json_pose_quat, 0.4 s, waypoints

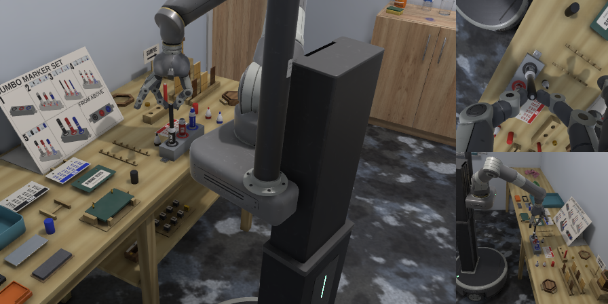R 529 -132 999, 3 3 -100, 74 67 4, 10, tips 0 -18 176, 30 103 172, 0 15 178, -30 102 173. Camera -494 801 1717, 53 -64 -55, -75 -66 4
{"arm": {"position": [0.529, -0.132, 0.999], "rotation": [0.006, 0.406, 0.914, 0.021], "gripper": 0.010, "thumb": [0.000, -0.018, 0.176], "index": [0.030, 0.103, 0.172], "middle": [0.000, 0.015, 0.178], "ring": [-0.030, 0.102, 0.173]}}

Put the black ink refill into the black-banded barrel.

{"arm": {"position": [0.529, -0.132, 0.941], "rotation": [0.007, 0.406, 0.914, 0.017], "gripper": 0.000, "thumb": [0.000, -0.012, 0.174], "middle": [0.000, 0.007, 0.175]}}
